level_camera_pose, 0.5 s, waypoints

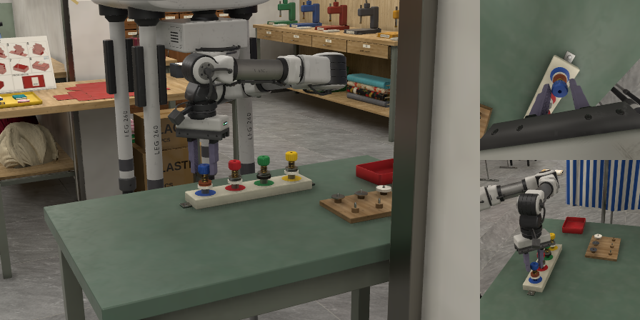R -91 417 1439, 0 100 0, -92 0 40, 36. Base. Camera 500, -1 27 96, 100 3 0
R477604610500600500408500540036 B500500500

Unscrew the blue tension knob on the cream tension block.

R477604610500600500498500600036
